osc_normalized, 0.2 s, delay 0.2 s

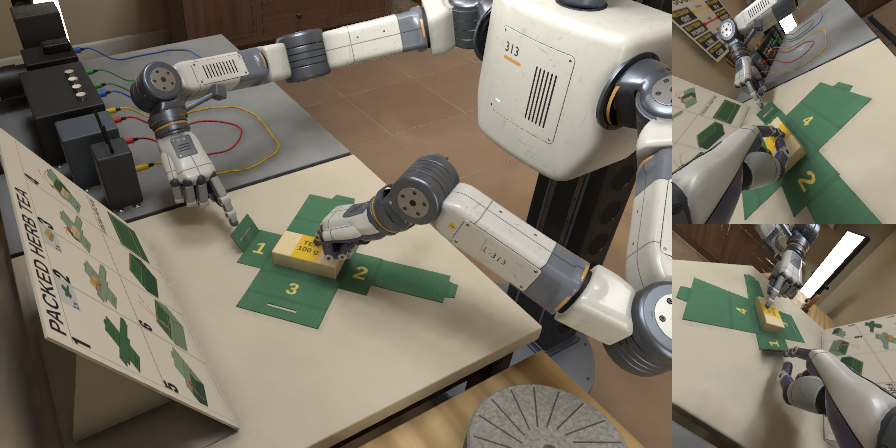R 660 -180 826, 0 11 -99, -4 99 11, 0, tips 33 78 94, 35 119 117, 5 40 64, -10 37 59, -22 38 55. L 516 64 833, 3 -5 -100, -51 86 -5, 0, tips 33 -79 95, 29 -112 121, 6 -40 64, -10 -38 59, -22 -37 54. Base. Camera 875 646 1462, -39 -67 -63, -87 50 1

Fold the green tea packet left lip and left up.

[0.000, -0.004, -0.050, 0.000, 0.000, 0.000, 1.00, 0.000, 0.000, 0.000, -0.016, -0.013, 0.012, 0.000, 0.000, 0.000, 0.000, 0.000, 0.000, 0.000, 0.000, 0.000, 0.000, 0.000, 0.000, 0.000, 0.000, 0.000, 1.00, 0.000, 0.000, 0.000, -0.004, 0.017, 0.003, 0.000, 0.000, 0.000, 0.000, 0.000, 0.000, 0.000, 0.000, 0.000, 0.000, 0.000, 0.000]
